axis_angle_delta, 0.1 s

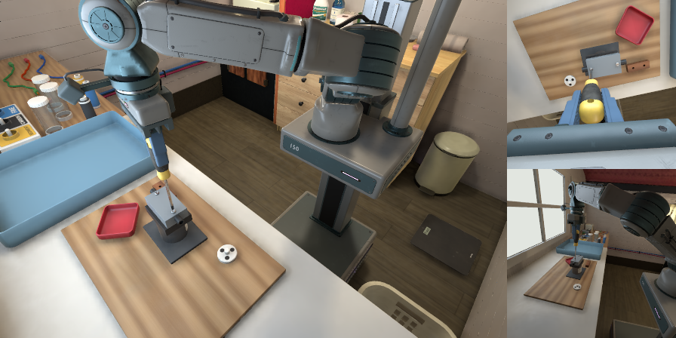R 618 -70 293, 0 0 -100, -19 -98 -1, 29. Camera 793 328 616, -54 -50 -67, -68 74 0

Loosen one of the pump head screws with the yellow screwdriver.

position: 0.0 0.0 0.1; rotation: -0.18 -0.01 -0.98 0.4; gripper: 2.0
